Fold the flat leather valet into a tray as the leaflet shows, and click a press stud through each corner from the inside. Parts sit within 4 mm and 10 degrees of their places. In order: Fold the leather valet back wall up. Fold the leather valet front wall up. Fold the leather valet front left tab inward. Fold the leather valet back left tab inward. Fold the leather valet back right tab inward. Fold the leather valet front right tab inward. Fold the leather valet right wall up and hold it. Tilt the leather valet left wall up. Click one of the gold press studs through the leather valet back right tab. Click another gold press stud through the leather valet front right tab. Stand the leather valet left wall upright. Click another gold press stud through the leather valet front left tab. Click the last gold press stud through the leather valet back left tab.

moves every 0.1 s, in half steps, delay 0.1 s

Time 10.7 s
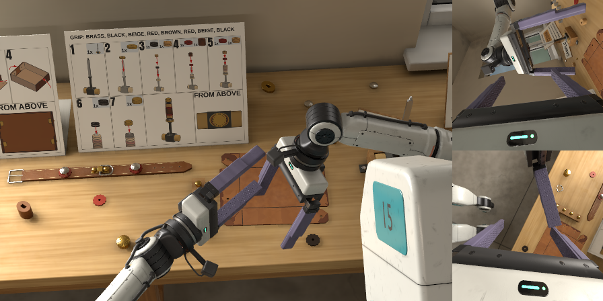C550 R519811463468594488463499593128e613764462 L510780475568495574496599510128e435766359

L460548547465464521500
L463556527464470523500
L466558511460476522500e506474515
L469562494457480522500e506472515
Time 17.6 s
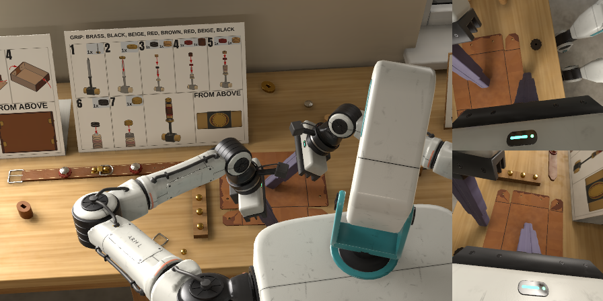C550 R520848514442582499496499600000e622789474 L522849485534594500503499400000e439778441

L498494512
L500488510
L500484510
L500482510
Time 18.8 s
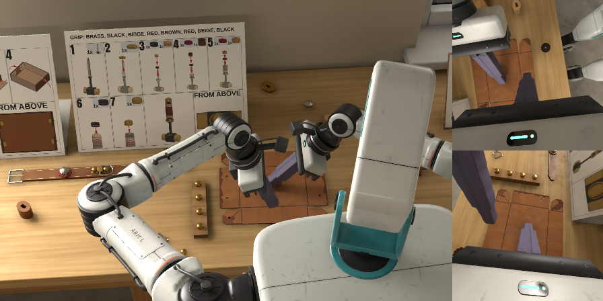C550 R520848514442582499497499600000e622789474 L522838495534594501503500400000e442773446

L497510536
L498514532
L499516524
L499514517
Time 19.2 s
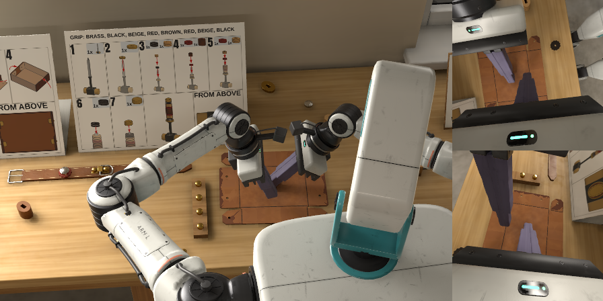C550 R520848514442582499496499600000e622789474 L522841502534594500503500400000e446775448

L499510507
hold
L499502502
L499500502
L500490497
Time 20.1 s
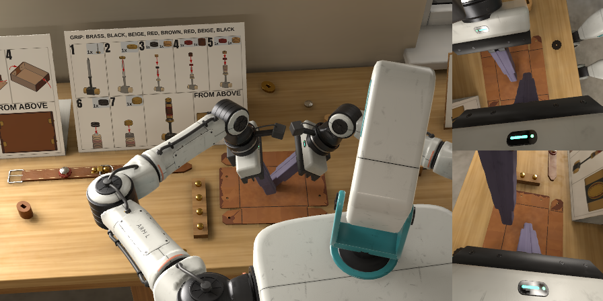C550 R520848513442581499497499600000e624789473 L520836503534594501503500400000e445771448

R517514452 L495490565
R519514451 L508508573
R517514452 L513518574
R515514461 L516526574
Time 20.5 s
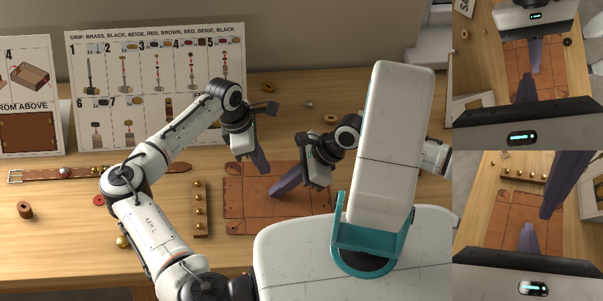C550 R523848504442581500497498600000e630791471 L519835517534594500503499400000e457771455

R511514473 L519532569
R506514482 L516528551
L508518532
R503516492 L503510515
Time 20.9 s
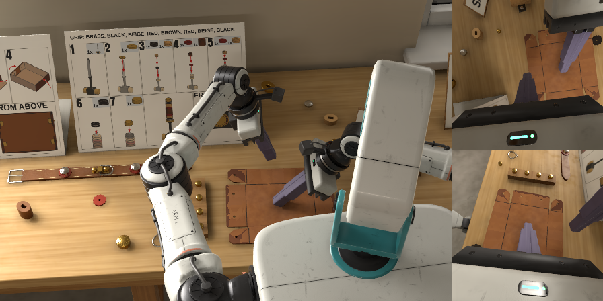C550 R524848501442581499497498600000e632791471 L523841530534594500502499400000e472772461

hold
L500502503
hold
hold
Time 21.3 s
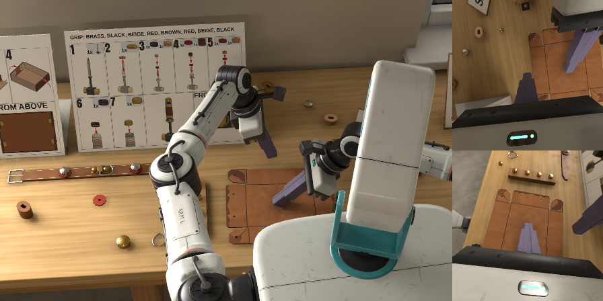C550 R524848501442581499497499600000e632791471 L523841531534594501503500400000e473773461

hold
L503514502
L508528503
L510532503
L510530503
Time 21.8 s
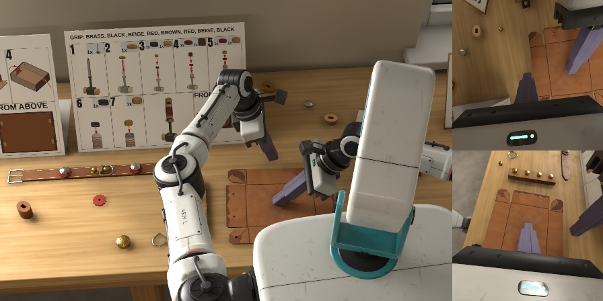C550 R524848501442581499497499600000e632791471 L525846532534594501503500400000e476775461

L507524498
L502516491
L500508487e478500495
L500502487
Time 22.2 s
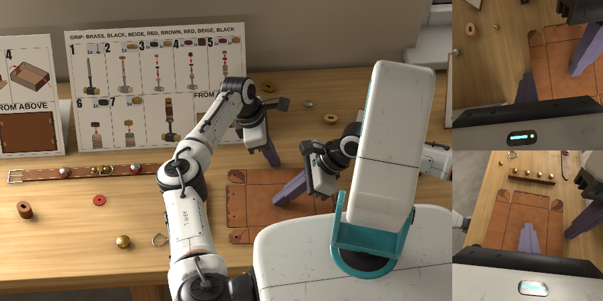C550 R524848501442581499497499600000e632791471 L525849530534594501503500400000e475776460

L500500487
L500500490498502499500
L502496494
L501492496
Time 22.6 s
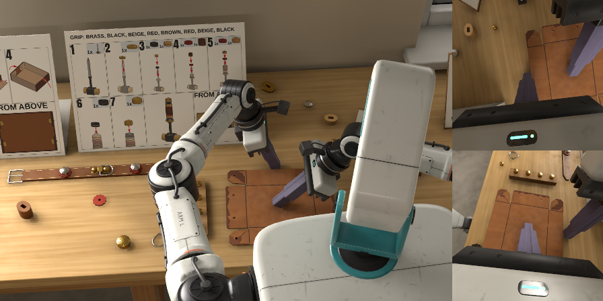C550 R524848500442581499496499600000e632791470 L525849529534594502502501400000e472776460

L502488494
L501486493
L502482491
L501478486
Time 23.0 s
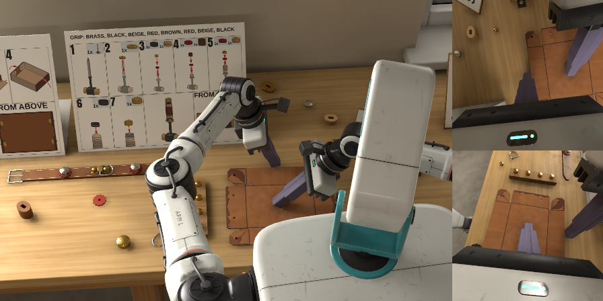C550 R524848500442581498496499600000e632791471 L525846528534594502502501400000e470775459

L502476481
L501478476
L502480468
L503486461
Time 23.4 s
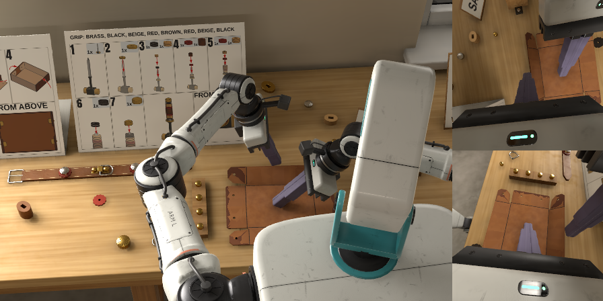C550 R524848500442581498496499600000e632791471 L525840524534594502502501400000e464773458

L502496458
L504506457e469496488
Re499498502 L503514461e473502486
L501514470
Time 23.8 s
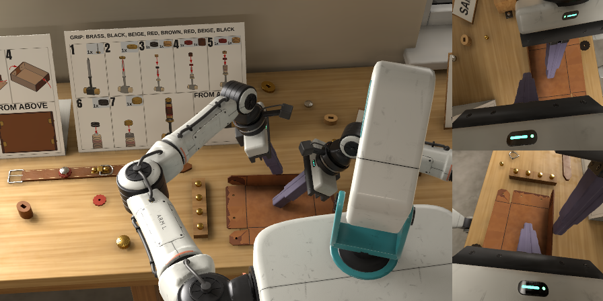C550 R524848500442581499496499600000e632790471 L526840515534594501502501400000e457773455

L500518477
L500518484
hold
L498504499
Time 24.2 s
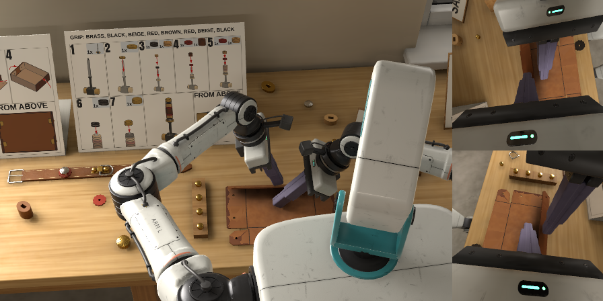C550 R524848500442581499496499600000e632790471 L526843511534594501502500400000e455775453

hold
L499500502
L501492506
L497478508
L480464497500500503500
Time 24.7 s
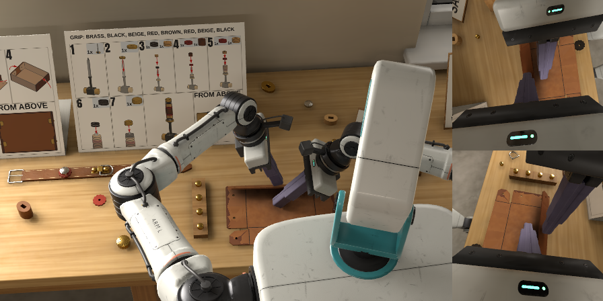C550 R524848500442581498496499600000e632790471 L526841512534594501502500400000e455773454

R502514497498500496540 L460456476501500506500
R502506501498502496540 L456470450500500510500
R501498506498502499540 L457490425497500513500e448476469
R501496506500502500540 L460498415498500516500e449480465
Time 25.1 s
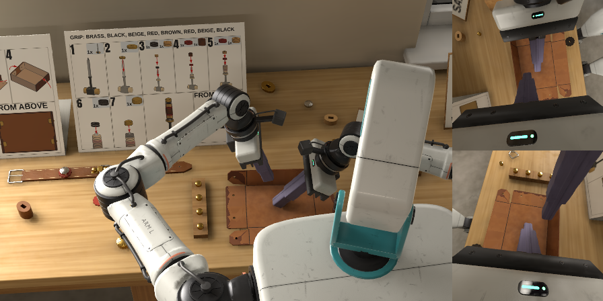C550 R524848500443582498497500600000e632790471 L518834504528596501502501400000e444768448

R500496503500500500540 L460498412498500516500e453486463
R500498500500500500540 L457500412498500516500
R500500500500500500540 L455504416497500513500
R500502500 L455514418498500509500
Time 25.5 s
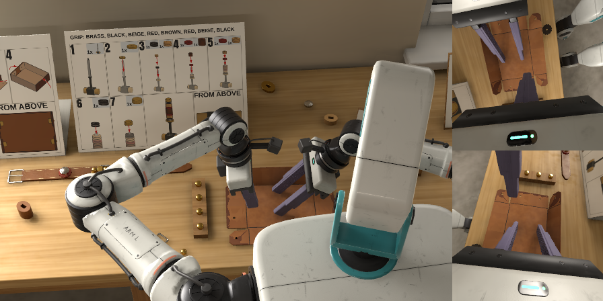C550 R524848501443582498497500600073e632790471 L508834485517599501503501400000e434766439

L460524425
R500510500 L474522443
R500516500 L489516466
L498510483
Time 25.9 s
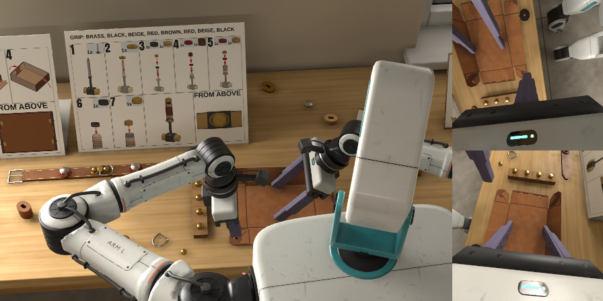C550 R524848501442582498497500600082e632790471 L501838470515599501503501400000e427767430

hold
hold
hold
hold
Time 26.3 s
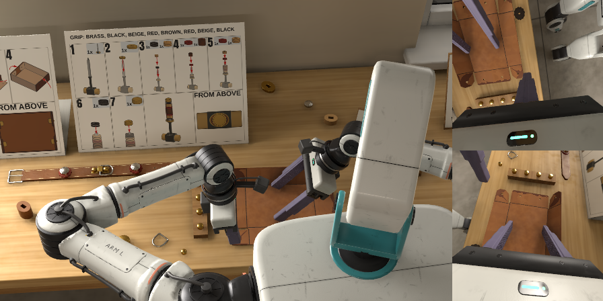C550 R524848501442581498497500600082e632790471 L501838469514599501503500400000e427768430

R500502500500500497460 L503488502
R500492500500500497460 L513476503500500497500
R500490500500500500460 L542478502499500489500
L568486501501500480500e510500516
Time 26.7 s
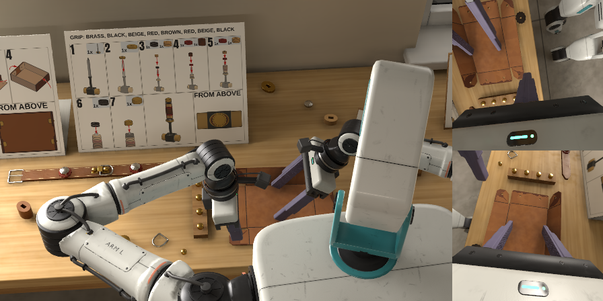C550 R524847501443582498497500600080e631790471 L505835469518598500503500400000e428767431

R500498500500500500460 L580498502500500477500e514510518
R500500500500500500460 L583512502500500477500
R500506497500500500460 L572536496500500484500
R500512497 L557552492501500493500
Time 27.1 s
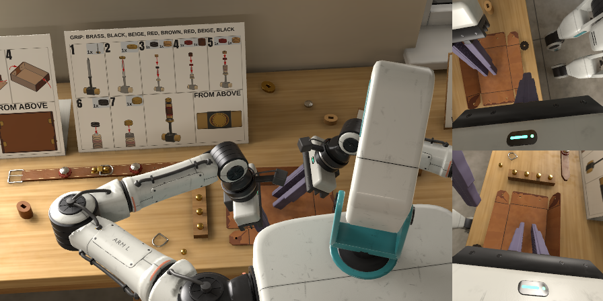C550 R524847500443582498497500600000e632790471 L522838469533595500502499400000e432772437

R500514497500498500500 L532546495
R500516497 L509534502
L499528504
L498528506
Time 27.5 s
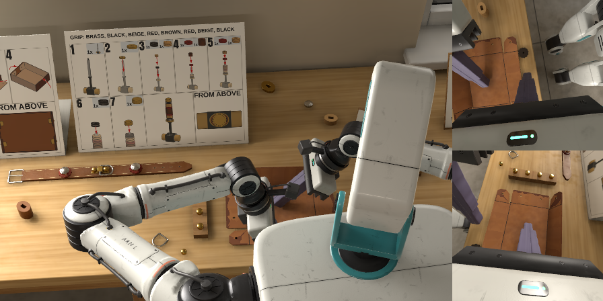C550 R524848500442582498496499600000e632790471 L526846469534594500503500400000e435776438

L498522509
L498514512
L499506514
L499502517
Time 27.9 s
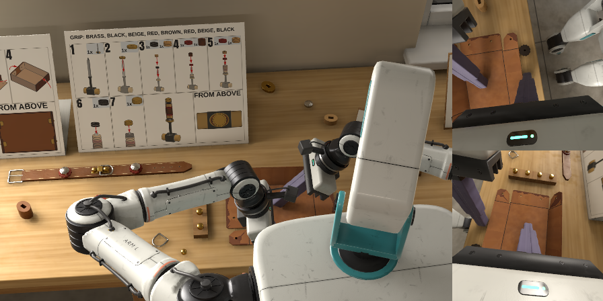C550 R524848500442582498496499600000e632790471 L526849470534594500502499400000e436778438

L499502517
L499500514
L499496514
L500492513
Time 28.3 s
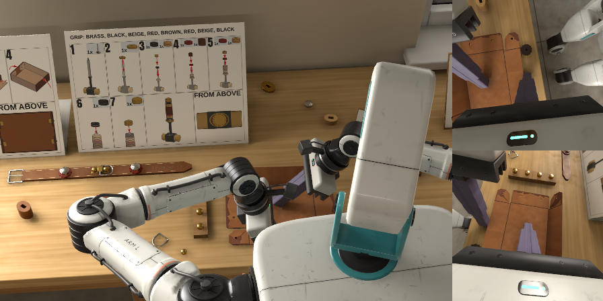C550 R524848501442582499497499600000e632790471 L526849472533594499502498400000e437778439

L500486510
L501482511
L500478513
L501476518
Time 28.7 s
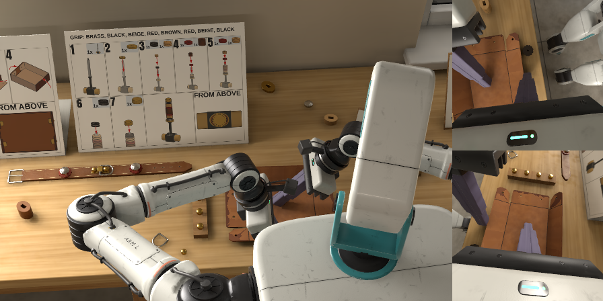C550 R524848501442582499497499600000e632790471 L526846473533594499503498400000e437776439

L500474523
L500474528
L500478536e508484512
L499482540e508484512
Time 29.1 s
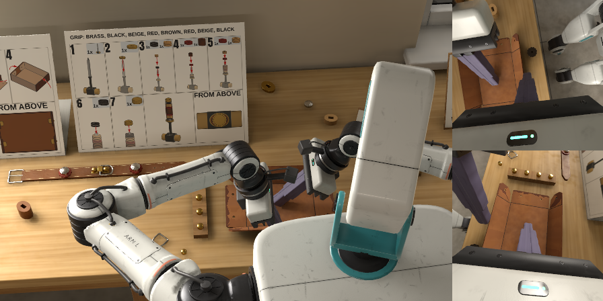C550 R524848501442582499497499600000e632790471 L526840477533594500503499400000e438773441

L499494543
L499502543
L497510539
L498516532
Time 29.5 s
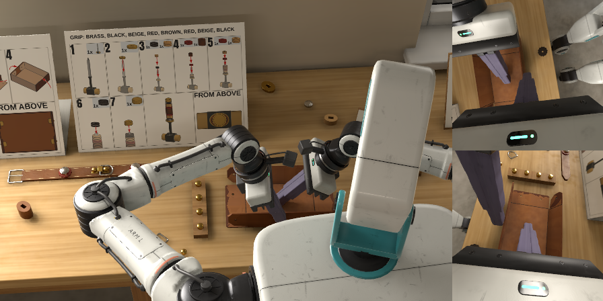C550 R524848501442581499497499600000e632790471 L526840486534594500502499400000e441773444

L499516524
L499514517
L498510509
hold
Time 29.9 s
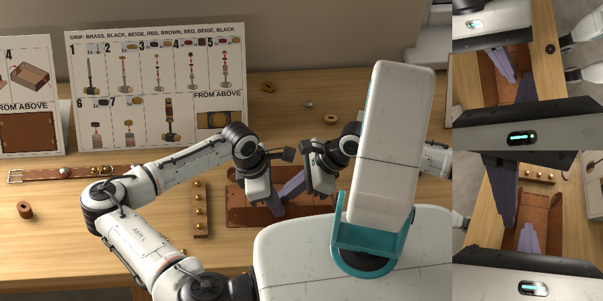C550 R524848501442581499497499600000e632790471 L526843490534594500502499400000e442774445

hold
L500500500
L501490496
L496478492
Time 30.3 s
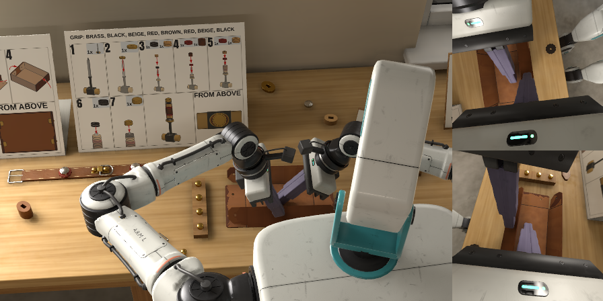C550 R524848501442582499497499600000e632790471 L526842489534594500503499400000e442774445

L473464486499500504500
R501514493497500498540 L446456481500500510500
R501506493497500498540 L428470468499500520500
R501498493497500498540 L420490457499500527500e470464476
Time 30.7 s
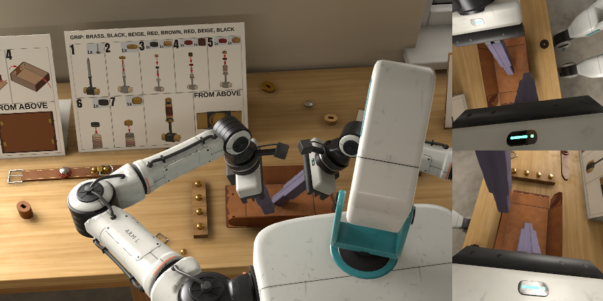C550 R524848500442582499497499600000e632790471 L515834484526597501503500400000e436769441

R501498496498500499540 L422506451497500523500e466474468
R500496500500500500540 L432516451498500516500e465496460
R500498500500500500540 L455522467e475506467
R500500500500500500522 L477522487
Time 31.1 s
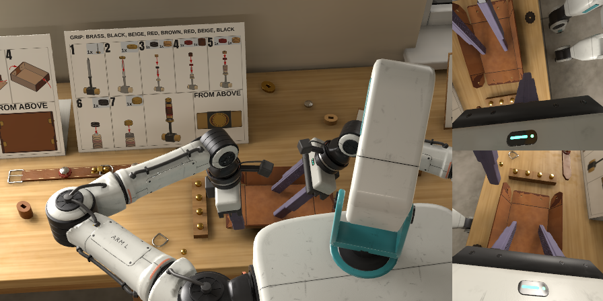C550 R524848500443582498497500600080e631789471 L501837475514599501503500400000e429766433

L492516497
R499502502
R500508500
R500514500
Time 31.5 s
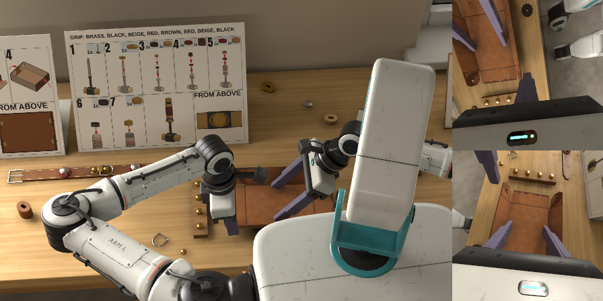C550 R524848500443582498497500600082e631790471 L500839475514599500503500400000e429767433

R501514498
hold
hold
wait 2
L497536500
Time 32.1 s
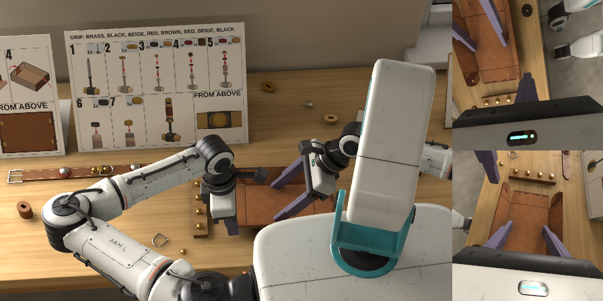C550 R524848500442582498497500600082e632790471 L500839475513599500503500400000e429767433

L496564502
L498544519
L497508539
L501496550
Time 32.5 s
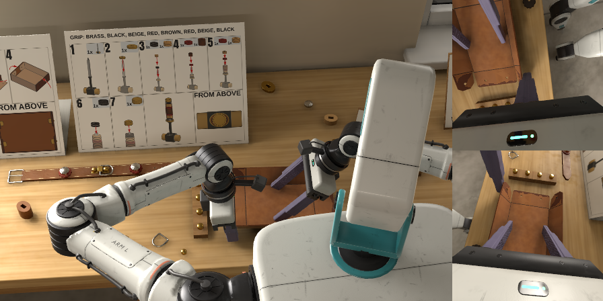C550 R524848500442582498497500600082e632790471 L499847479514599500503499400000e430771434

L505498555
L518502555
L527504552
L530502542e532498533
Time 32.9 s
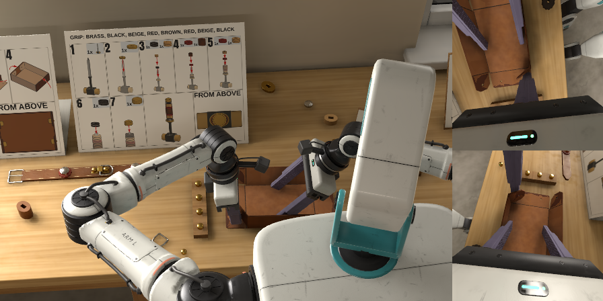C550 R524848500442582498497500600082e632790471 L503847490514599499503499400000e438772442

L530500526e526496525
L526500513e518496516
L519500508e513500510
L508496516
